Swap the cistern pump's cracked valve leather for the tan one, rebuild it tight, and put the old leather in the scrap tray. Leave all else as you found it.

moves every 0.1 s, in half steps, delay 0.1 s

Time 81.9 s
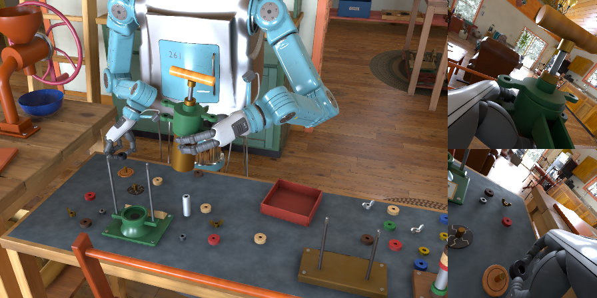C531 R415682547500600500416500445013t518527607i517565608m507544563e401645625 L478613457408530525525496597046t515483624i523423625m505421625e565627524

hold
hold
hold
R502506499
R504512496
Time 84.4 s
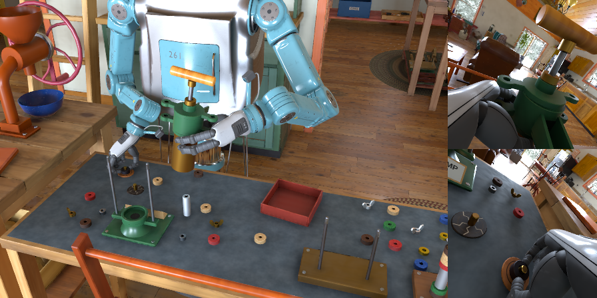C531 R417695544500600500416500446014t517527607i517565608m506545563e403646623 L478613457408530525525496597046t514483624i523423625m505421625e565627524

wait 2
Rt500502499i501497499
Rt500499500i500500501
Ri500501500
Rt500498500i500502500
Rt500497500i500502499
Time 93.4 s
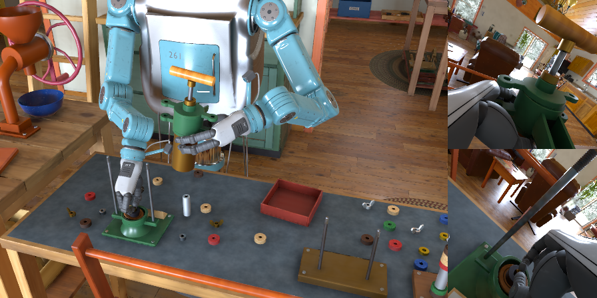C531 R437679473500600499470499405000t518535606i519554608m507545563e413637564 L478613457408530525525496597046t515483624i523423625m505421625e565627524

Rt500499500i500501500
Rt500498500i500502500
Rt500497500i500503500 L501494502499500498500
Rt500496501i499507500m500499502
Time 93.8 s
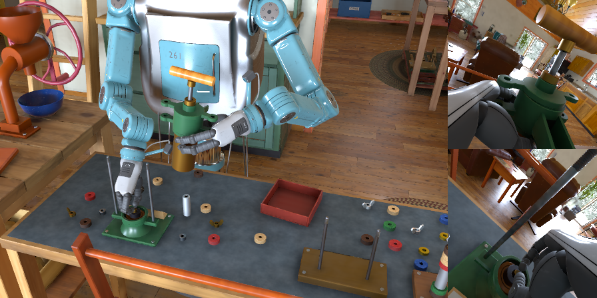C531 R437679474500600499470499405002t518533606i519555608m507545563e413637564 L478613457408530525525496597046t515483624i523423625m505421625e565627524

Rt499492502i498511500m500499506 L501492502499498498500t507459486
Rt499495501m500498507 L501492502498498496500
Rt499498499m500499507
Rm499500506 L503494501498498496500
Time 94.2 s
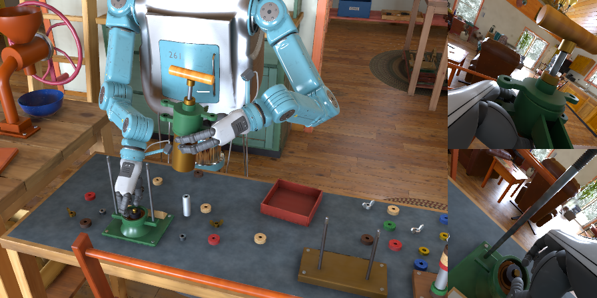C531 R437679474500600499470499405013t517527607i517566608m507543570e413637564 L478613457408532524524497597046t513483624i523423625m506421625e566627524

Rt500501499
R499496503 L501494502498498496500
R498490505
R500476509503500501500 L501492502496498497500
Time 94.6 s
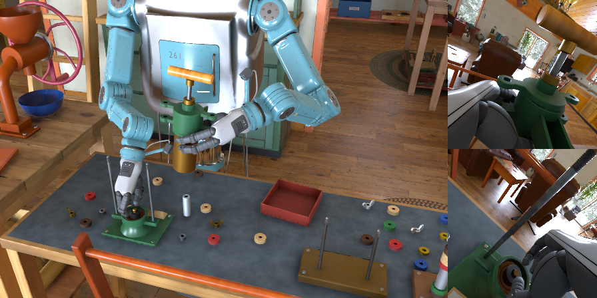C531 R437679474500600499470499405013t517527606i517567608m506543574e413637564 L478613457409534523523497597046t513483624i523423625m506421625e566626524

R503462519t500496500i500503499
R505456540500500500500t499491502i499507500
R504460565t499492501 L502494504498498496500
R502462584497500499500t499495500i499505500e462520544
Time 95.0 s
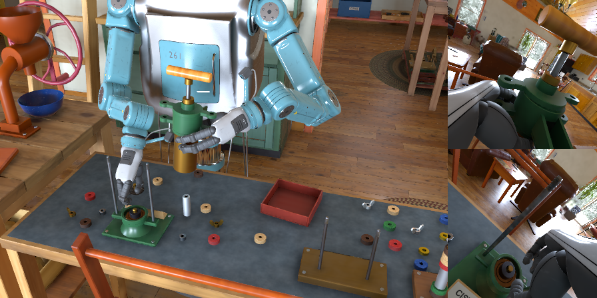C531 R438671480500600500470500405020t517522607i517571608m506543574e411638566 L478613456409535521522498598046t513483624i523423625m506421625e566626524

R495460592496500500500e446516548 L501494502498498496500
R479452582490500498500t499494502i499506502e441512552 L501494502
R461440565484498495500t499489509i499511510 L497492504499500498500t510459486
R443428547477498494500t499487515i499512517 L488492508499500498500
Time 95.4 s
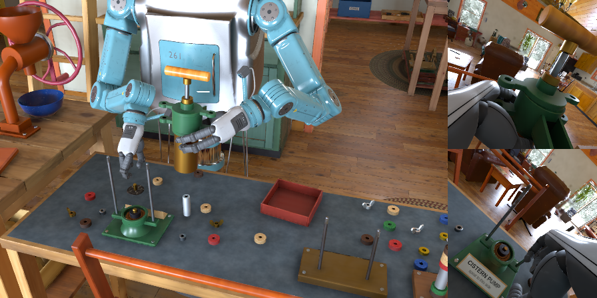C531 R434660498502600492470492405032t516515610i515580611m506543574e399642579 L478612457409538520521499598046t513483624i523423625m506421625e567626524

R430422535470498493500t499483514i500516514 L479494511498498496500
R427424528470498493500t499482509i500517507 L467494514
R435430526472498494500t501483502i500515500 L458494519
R454448519479498495500i500510498 L447494524
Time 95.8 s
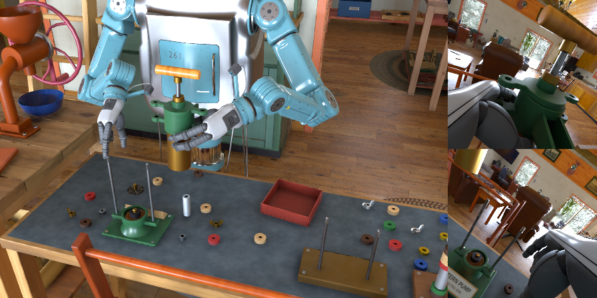C531 R421644504507595471471474408064t515493624i515602625m506543574e385640592 L471613460410539519520500598046t514483624i523423625m506421625e564627523

R471466513487500497500t501495499 L440496528
R485482505493500499500 L434494529
R495494503 L434496529
L432494530
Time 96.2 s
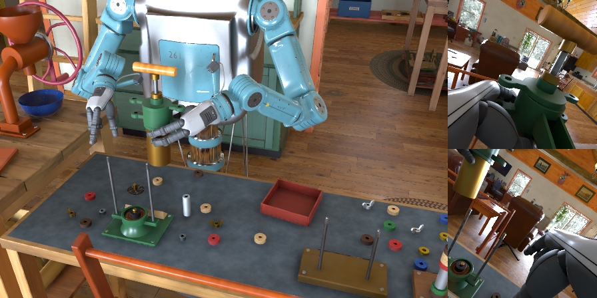C531 R417640505508593465471468410070t516488623i515603625m506543574e382639596 L460613465410539519520499598046t515483624i523423625m506421625e557630522

L433496532
L437498530
L444506526
L454516521
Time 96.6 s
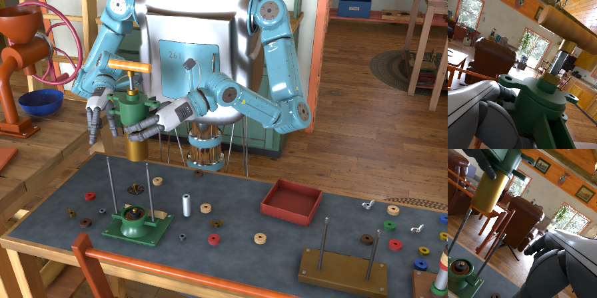C531 R417640505508593465471468410070t516488623i515603625m506543574e382639596 L446614471410539519520499598046t515483624i523423625m506421625e546633523

L465526515
L477536512
L487544509
L496552504
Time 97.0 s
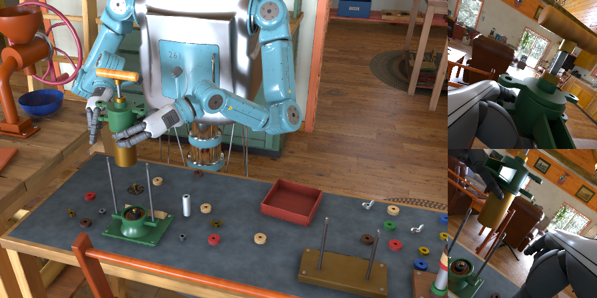C531 R417640505508593465471468410070t516488623i515603625m506543574e382639596 L439621474410539519520499598046t515483624i523423625m506421625e540636526

L499556503
L501556502
L503550501
L503540501
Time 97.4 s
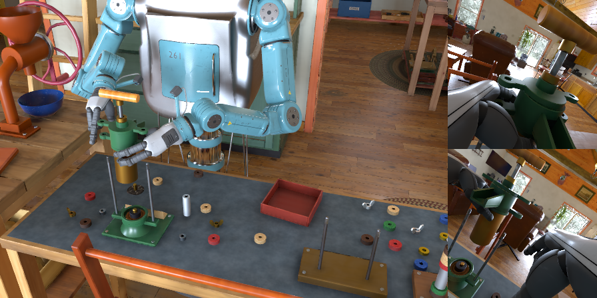C531 R417640505508593465471468410070t516488623i515603625m506543574e382639596 L438634474410539519520499598046t515483624i523423625m506421625e541639530

L503528501
L501518502
L501510502
hold
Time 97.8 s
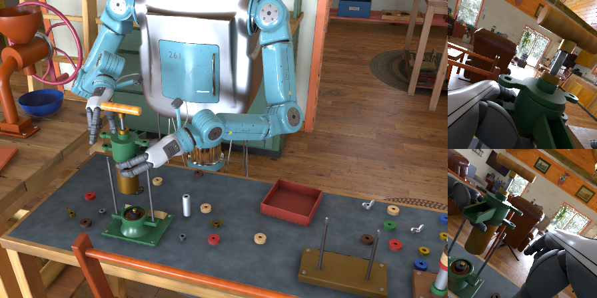C531 R417640505508593465471468410070t516488623i515603625m506543574e382639596 L438641474410539519520499598046t515483624i523423625m506421625e542641533

hold
hold
hold
hold
L502494499
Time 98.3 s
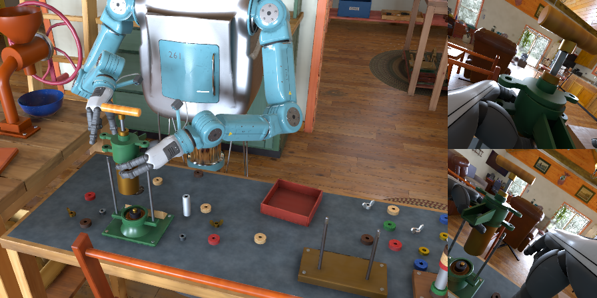C531 R417640505508593465471468410070t516488623i515603625m506543574e382639596 L438641474410539519520499598046t515483624i523423625m506421625e542641533

hold
L502494499
hold
L503492501
hold
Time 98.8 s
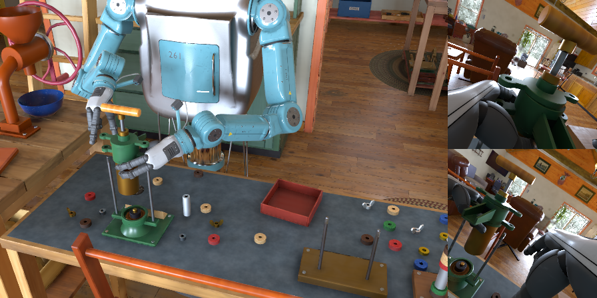C531 R417640505508593465471468410070t516488623i515603625m506543574e382639596 L438641474410539519520499598046t515483624i523423625m506421625e542640533

L503494501
L503498501499500498500
L504502500
L504506500
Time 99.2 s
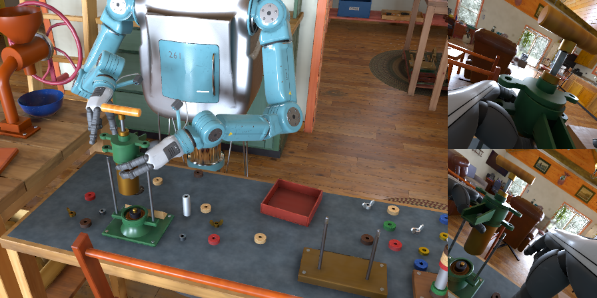C531 R417640505508593465471468410070t516488623i515603625m506543574e382639596 L438641474410540518520500598046t515483624i523423625m506421625e542640533

L504510498499500498500t507459486m500521493
L502512499
L503514501
L503518501
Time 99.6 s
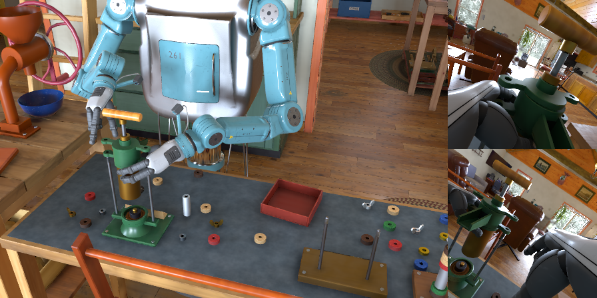C531 R417640505508593465471468410070t516488623i515603625m506543574e382639596 L439646474410541518520500598046t514483624i523423625m506421625e543641533

L503518501
L503518501
L501516502
L501512502
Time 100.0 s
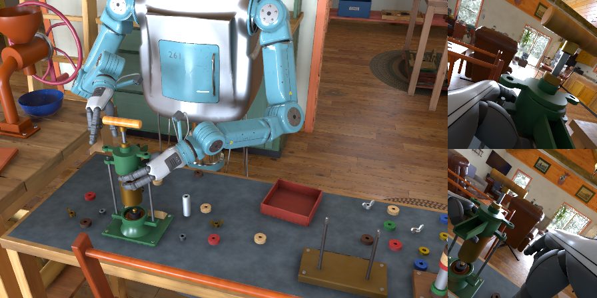C531 R417640505508593465471468410070t516488623i515603625m506543574e382639596 L439650474410541518520500598046t514483624i523423625m506421625e543641534

L501508502
L503500501
L503498501
hold
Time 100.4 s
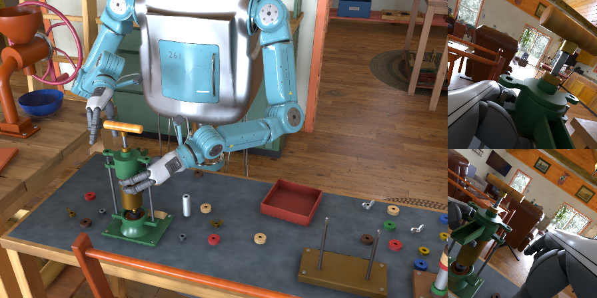C531 R417640505508593465471468410070t516488623i515603625m506543574e382639596 L439652474410540518520500598046t514483624i523423625m506421625e543641534

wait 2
L501496502
L502500504
L502506504
L502510504
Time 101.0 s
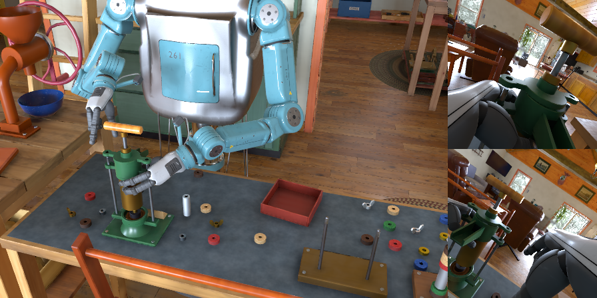C531 R417640505508593465471468410070t516488623i515603625m506543574e382639596 L439653474410541518520500598046t514483624i523423625m506421625e543641534

L502512504
L502514504
L501512502
L501508502
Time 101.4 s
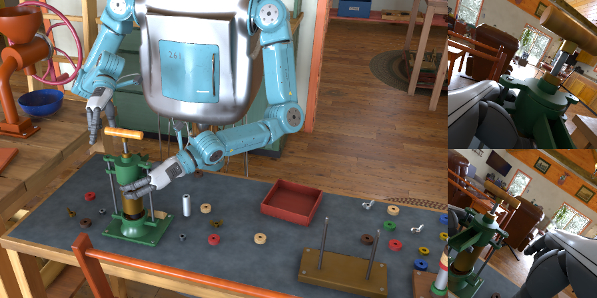C531 R417640505508593465471468410070t516488623i515603625m506543574e382639596 L439657474410541518520500598046t514483624i523423625m506421625e543641534

L501502502
hold
hold
hold
L503496501501500497500
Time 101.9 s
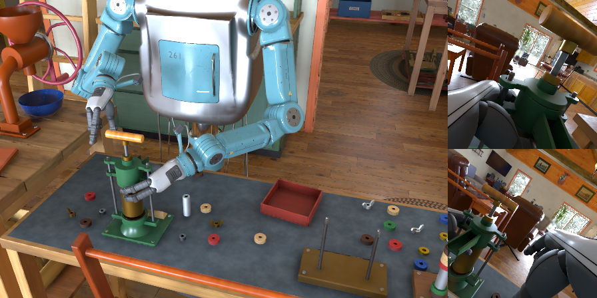C531 R417640505508593465471468410070t516488623i515603625m506543574e382639596 L439659474410541518520500598046t514483624i523423625m506421625e543641534

L503500501
L503504501
L503508501499500498500
L503508501t509459486
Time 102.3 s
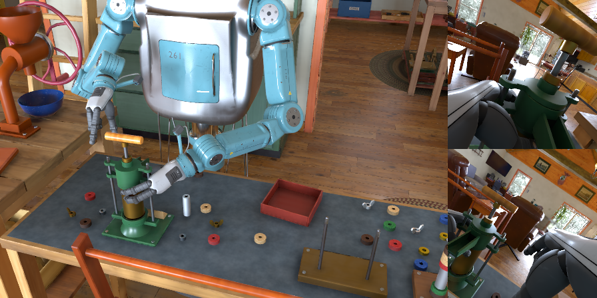C531 R417640505508593465471468410070t516488623i515603625m506543574e382639596 L439660474411542519520499598046t514483624i523423625m506421625e543641534

L503508501
L501506502
L501504502
hold
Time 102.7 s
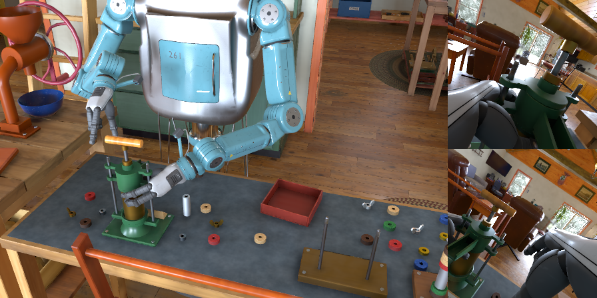C531 R417640505508593465471468410070t516488623i515603625m506543574e382639596 L439662474411542518520499598046t515483624i523423625m506421625e543641534

hold
hold
hold
hold
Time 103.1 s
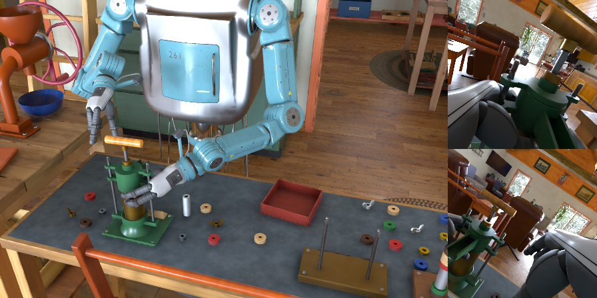C531 R417640505508593465471468410070t516488623i515603625m506543574e382639596 L439663474411542518520500598046t516483624i523423625m506421625e543641534

hold
L503494501500500500500
hold
L500496500
hold
L503494501t506459486m499521493
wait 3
